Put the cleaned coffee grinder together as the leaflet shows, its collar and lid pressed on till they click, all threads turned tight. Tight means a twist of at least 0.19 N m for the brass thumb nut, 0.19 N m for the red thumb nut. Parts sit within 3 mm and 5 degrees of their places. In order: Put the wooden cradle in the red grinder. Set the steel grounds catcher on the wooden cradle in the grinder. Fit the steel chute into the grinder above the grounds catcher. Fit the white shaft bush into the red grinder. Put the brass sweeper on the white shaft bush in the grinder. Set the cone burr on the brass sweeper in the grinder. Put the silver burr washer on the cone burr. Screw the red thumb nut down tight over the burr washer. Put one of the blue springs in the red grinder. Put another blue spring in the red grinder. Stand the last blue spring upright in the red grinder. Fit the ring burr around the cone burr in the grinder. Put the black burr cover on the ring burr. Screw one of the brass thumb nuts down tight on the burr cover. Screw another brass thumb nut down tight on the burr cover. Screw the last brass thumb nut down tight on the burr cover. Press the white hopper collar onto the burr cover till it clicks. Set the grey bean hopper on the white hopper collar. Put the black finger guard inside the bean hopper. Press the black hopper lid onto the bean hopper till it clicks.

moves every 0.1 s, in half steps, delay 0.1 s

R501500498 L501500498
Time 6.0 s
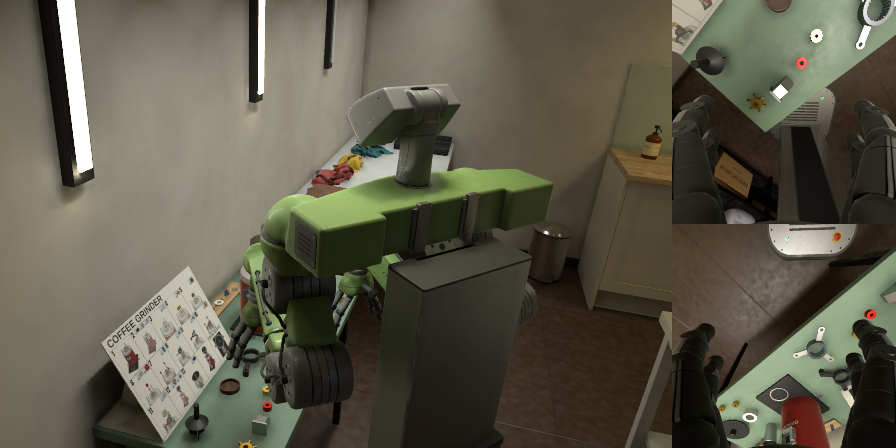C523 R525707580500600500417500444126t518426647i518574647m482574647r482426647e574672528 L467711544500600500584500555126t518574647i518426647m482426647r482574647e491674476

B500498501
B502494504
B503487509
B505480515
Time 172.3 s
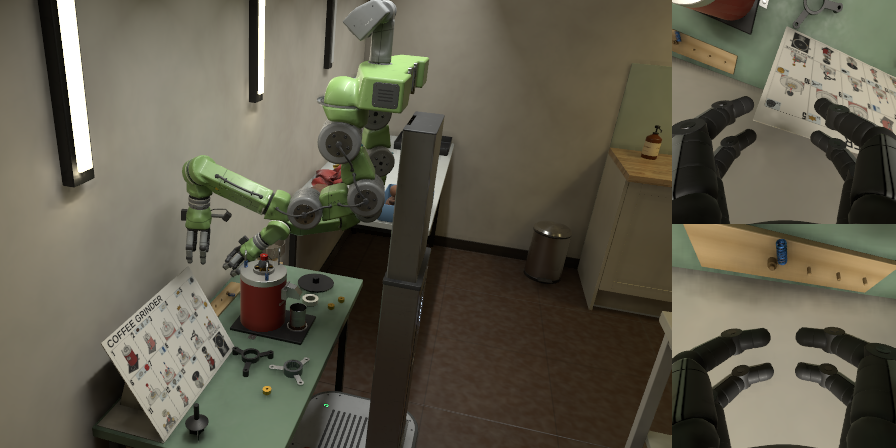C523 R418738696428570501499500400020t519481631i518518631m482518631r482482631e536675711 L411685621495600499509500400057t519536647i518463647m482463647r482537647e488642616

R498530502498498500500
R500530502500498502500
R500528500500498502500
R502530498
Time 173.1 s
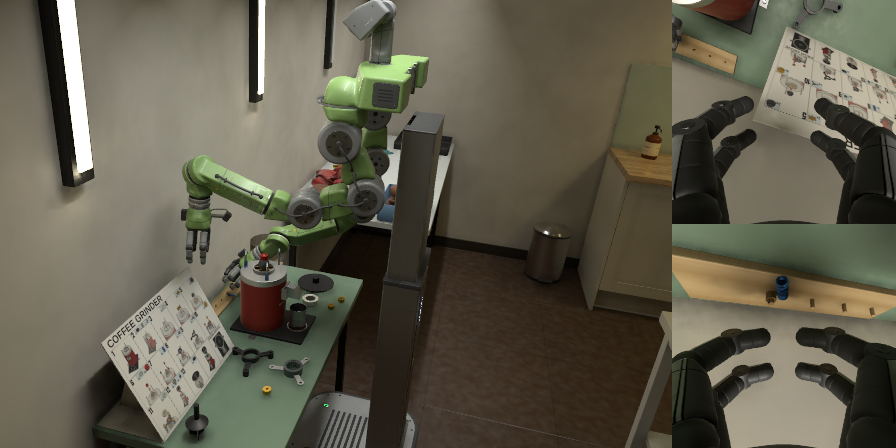C523 R417751696428569499502500400020t519481631i518518631m482518631r482482631e532676710 L411685621495600499509500400057t519536647i518463647m482463647r482537647e488642616

R502530500
R502526500
R504516499
hold
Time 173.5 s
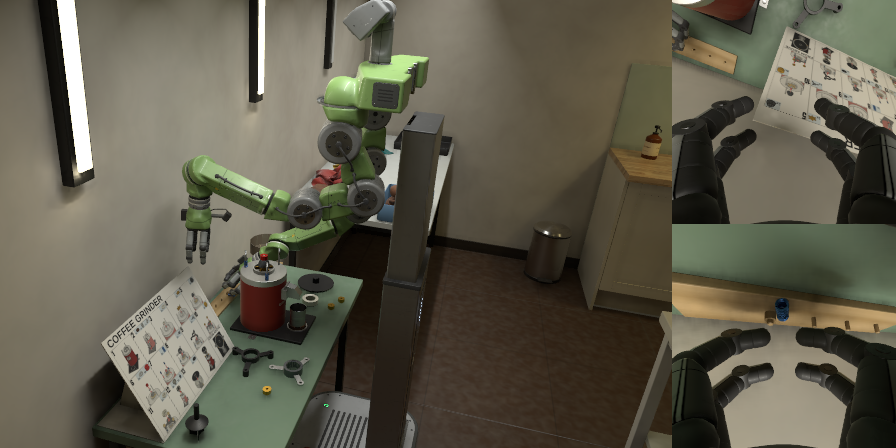C523 R417757696428569499502500400020t519481631i518518631m482518631r482482631e529676709 L411685621495600499509500400057t519536647i518463647m482463647r482537647e488642616

hold
hold
R500506502500498500500
R501512504
R502516502
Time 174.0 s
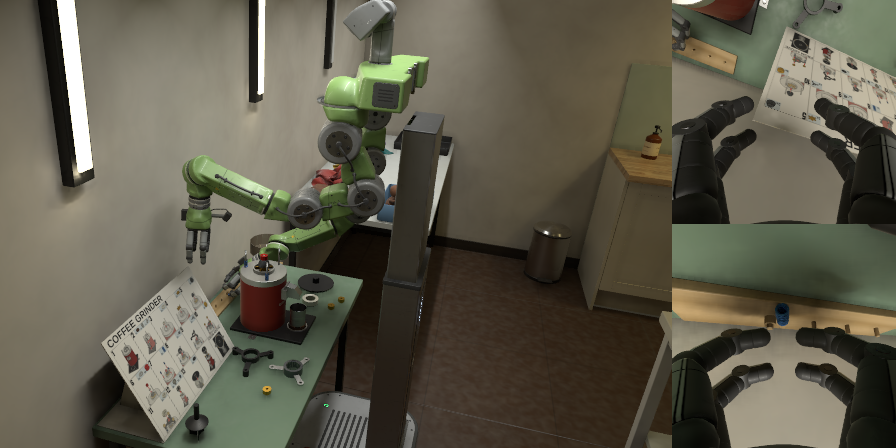C523 R417758696428569498502500400020t519481631i518518631m482518631r482482631e528676709 L411685621495600499509500400057t519536647i518463647m482463647r482537647e488642616

R502514500
R500510500
R502506500
hold
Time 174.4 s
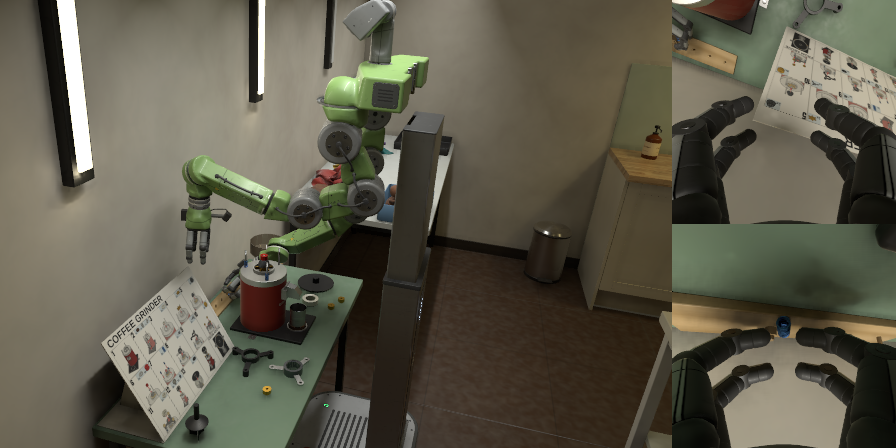C523 R417761696428569498502500400020t519481631i518518631m482518631r482482631e526676709 L411685621495600499509500400057t519536647i518463647m482463647r482537647e488642616

hold
R502500502
Rt500506500i500495500m500495500r500505500
hold
Ri500495500m500495500r500505500
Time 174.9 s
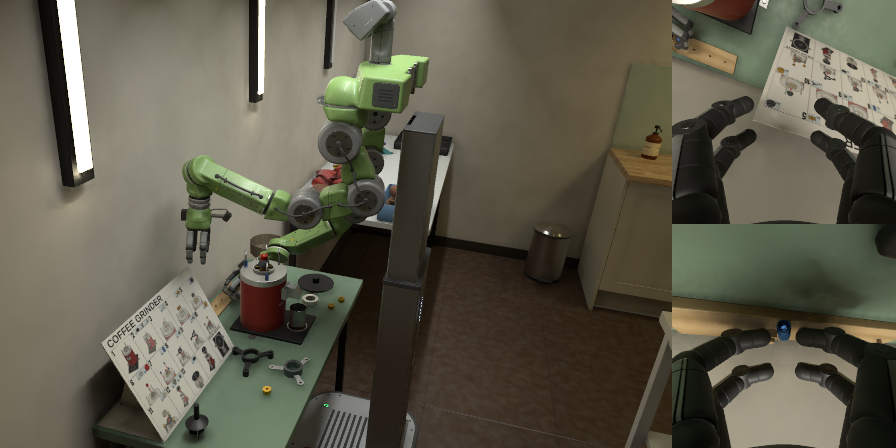C523 R417761696428569498502500400019t519483631i518517631m482517631r482483631e526676709 L411685621495600499509500400057t519536647i518463647m482463647r482537647e488642616

Rt500503500i500495500m500495500r500505500
Rt500503500i500495500m500495500r500505500
Ri500495500m500495500r500505500
Rt500499500i500500499m500495500r500506500
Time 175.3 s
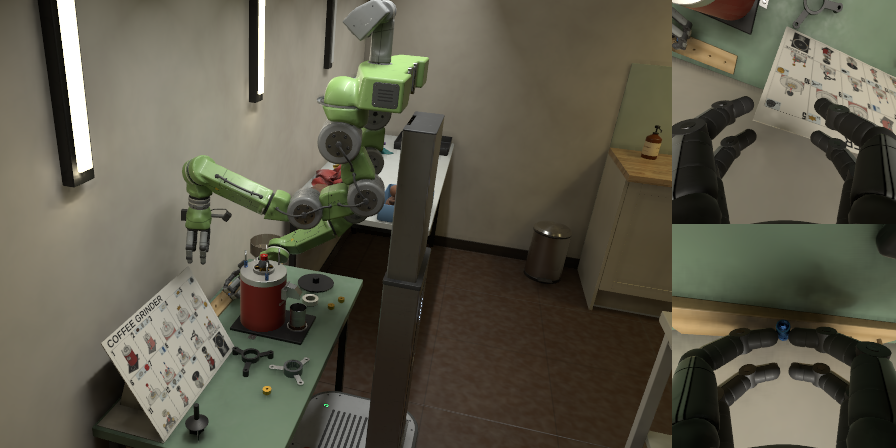C523 R417761696428569498502500400007t519488631i518511631m482511631r482489631e526676709 L411685621495600499509500400057t519536647i518463647m482463647r482537647e488642616

Ri500500499m500495500r500506500
Rt500502499i500496498m500498499r500502499
Ri500495498m500498498r500501497
Rt500504498i500495498r500502497
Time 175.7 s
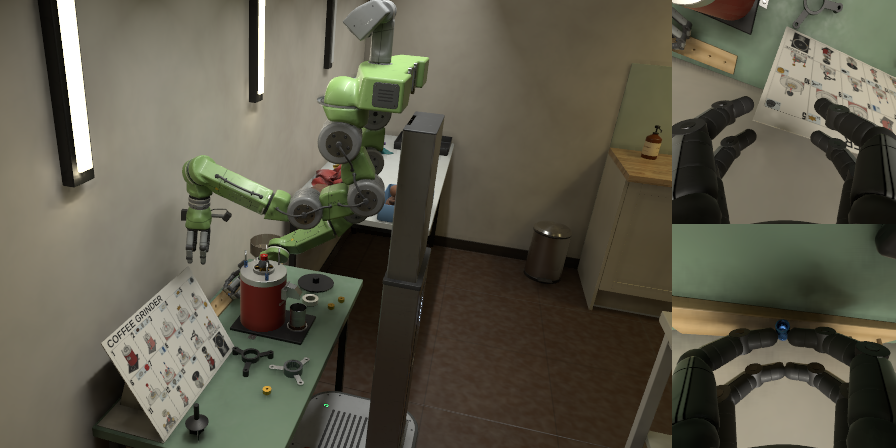C523 R417761696428569498502500400007t519488631i518511631m482507631r482494632e526676709 L411685621495600499509500400057t519536647i518463647m482463647r482537647e488642616

Ri500495498m500498498
hold
Rt500503499
hold
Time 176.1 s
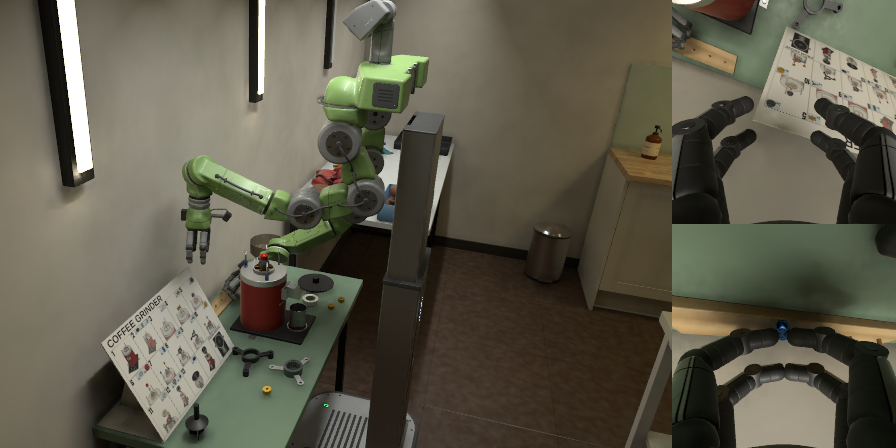C523 R417761696428569498502500400006t519488631i518511631m482506630r482493630e526676709 L411685621495600499509500400057t519536647i518463647m482463647r482537647e488642616

R500498500
R500496500
R500492500
R502490500
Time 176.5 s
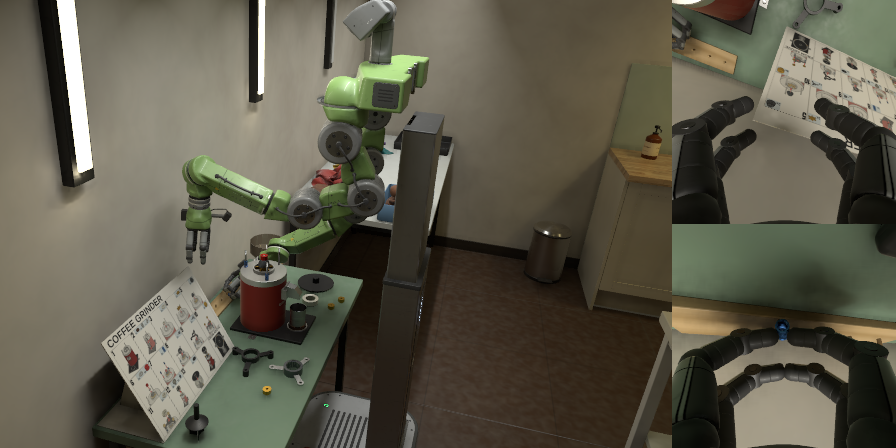C523 R417761696428569498502500400006t519488631i518510631m482507630r482493630e526676709 L411685621495600499509500400057t519536647i518463647m482463647r482537647e488642616

R502490500
hold
hold
hold
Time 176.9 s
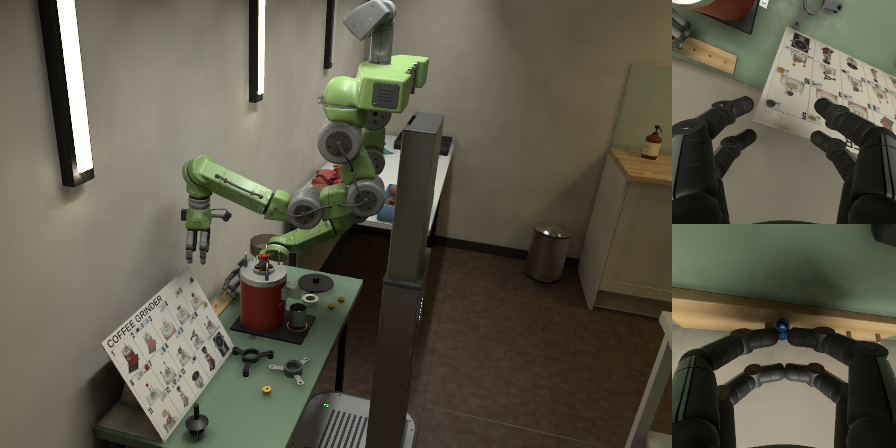C523 R417759696428569498502500400006t519488631i518510631m482507630r482493630e527676709 L411685621495600499509500400057t519536647i518463647m482463647r482537647e488642616

R502474500
R502448502500500498500
R506424501499504488500
R510412498500506473500
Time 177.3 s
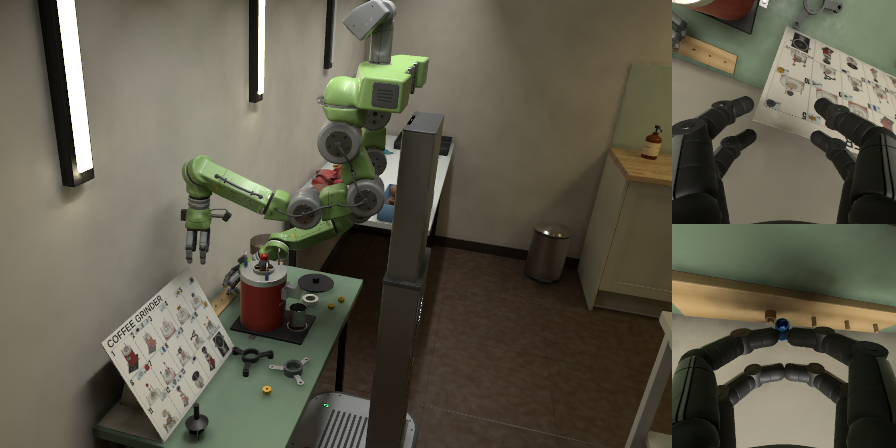C523 R417755696428570498502500400006t519488631i518510631m482507630r482493630e530676709 L411685621495600499509500400057t519536647i518463647m482463647r482537647e488642616

R517408494503496460500
R523412493503480450500
R524424490505462450500
R524434488506450455500
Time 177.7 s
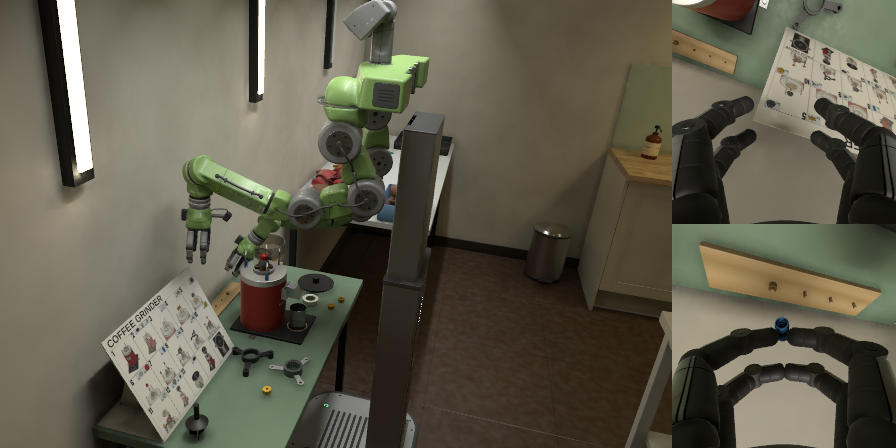C523 R421737695448585497506501400006t519488631i518510631m482507630r482493630e529674709 L411685621495600499509500400057t519536647i518463647m482463647r482537647e488642616

R524444488509442461500
R524452490512438464500
R524456488515436468500
R526460488518436471500
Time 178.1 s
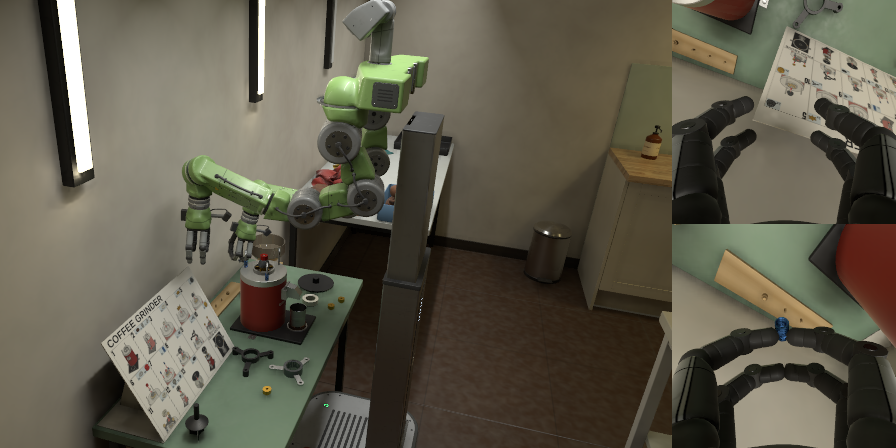C523 R427725693476596489544500410006t519488631i518510631m482507630r482493630e518671708 L411685621495600499509500400057t519536647i518463647m482463647r482537647e488642616

R527462485521436475500
R527464485524436478500
R529464483524434480500
R531466483527434484500
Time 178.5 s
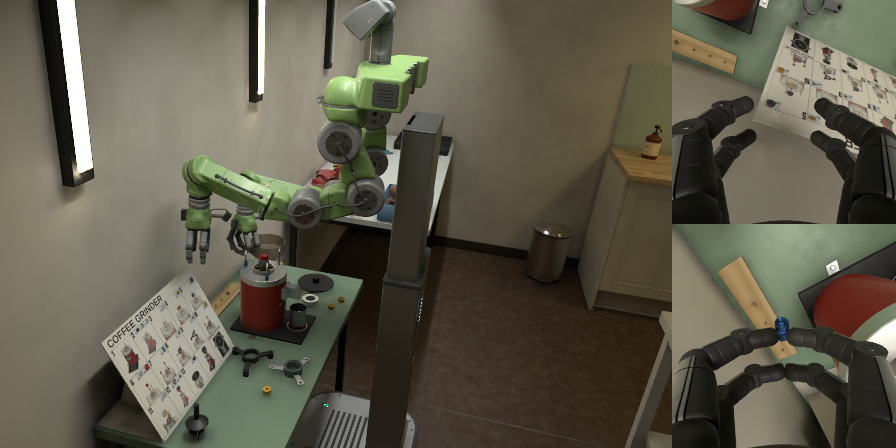C523 R432718690497600497579501439006t519488631i518510631m482507630r482493630e510666706 L411685621495600499509500400057t519536647i518463647m482463647r482537647e489642616

R533468482528434487500
R535468482529434491500
R537468481527434494500
R537468483526434498500
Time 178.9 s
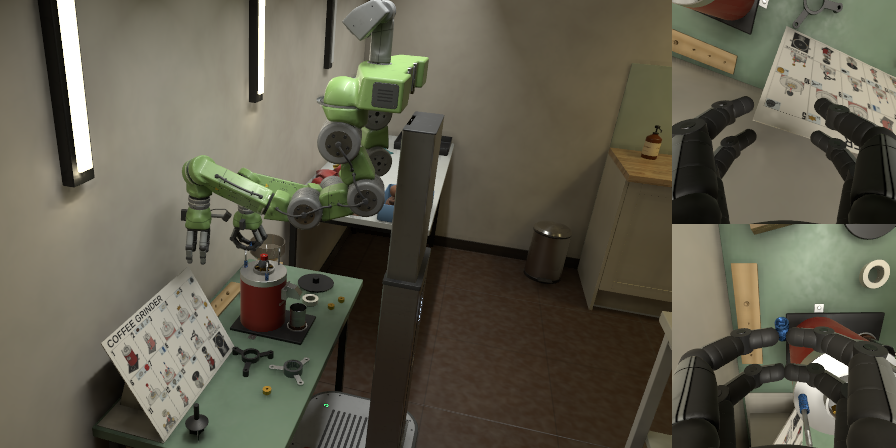C523 R439711687502599516598501482006t519488631i518510631m482507630r482493630e510661702 L411685621495600499509500400057t519536647i518463647m482463647r482537647e489642616

R539468483525434500500
R540468485526434504500
R542470484524434507500
R544470486523434509500
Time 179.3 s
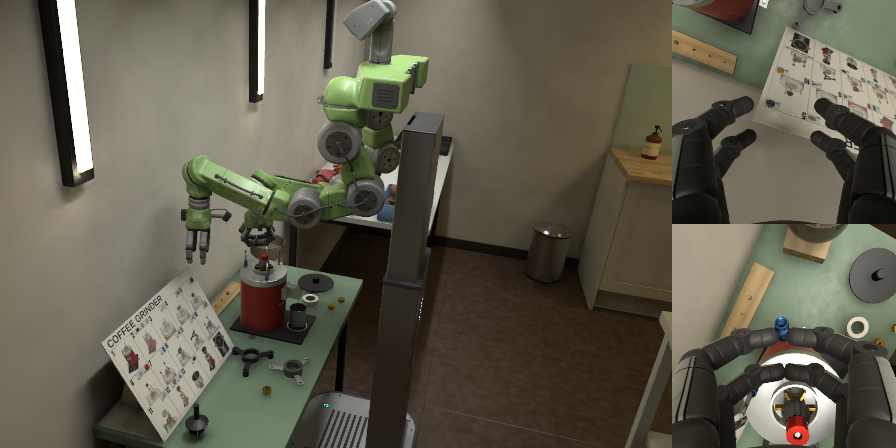C523 R446704683489594533595500530006t519488631i518510631m482507630r482493630e519659701 L411685621495600499509500400057t519536647i518463647m482463647r482537647e488642616

R544472486519434512500
R544474486517434512500
R544478486516434515500
R546484485512434518500
